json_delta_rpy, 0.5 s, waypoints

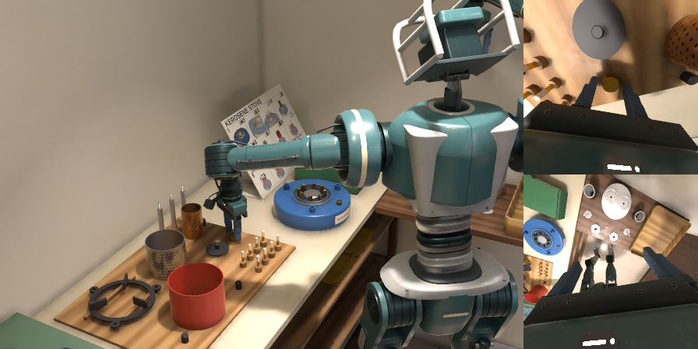R 524 -242 517, 0 0 -100, 0 -100 0, 110. L 399 491 36, -1 0 -100, 92 40 -1, 46. Base. Camera -1281 575 1101, 88 -9 -46, -12 -99 -3

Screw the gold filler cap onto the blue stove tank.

{"right": {"position": {"x": -0.1, "y": -0.2, "z": 0.0}}, "left": {"position": {"x": -0.4, "y": 0.6, "z": -8.6}, "rotation": {"roll": 0.1, "pitch": -0.2, "yaw": 0.3}}, "base": {"forward": -0.3, "left": 0.0, "turn_left": 0.0}}
